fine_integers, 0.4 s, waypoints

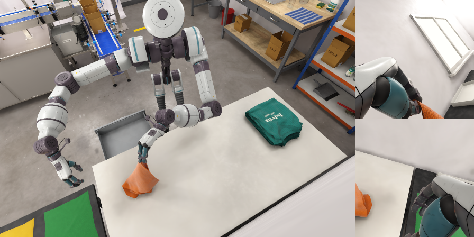R 722 -667 1027, -2 26 -97, 100 6 0, 50, tips 21 23 153, 30 93 154, 6 94 154. L 794 -277 1186, 56 -42 -71, -57 42 -70, 0, tips 19 -50 153, 30 -65 156, 6 -58 151. Base. Camera 1244 -156 2094, -58 10 -81, 23 97 -5
72198,-66656,102677,-20139,-21360,-2639,5013,2142,2282,15323,2994,9308,15443,623,9362,15441,79414,-27735,118570,-11832,23456,-9695,0,1941,-4983,15347,3024,-6498,15565,595,-5770,15108,0,0,0

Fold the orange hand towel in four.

72255,-63836,103033,-19021,-21062,-3581,5045,2151,2260,15326,2988,9276,15446,625,9378,15446,79034,-22047,124420,-13160,22156,-9308,0,2635,-8734,13559,2822,-3602,14193,697,-5231,14847,-6,3,1
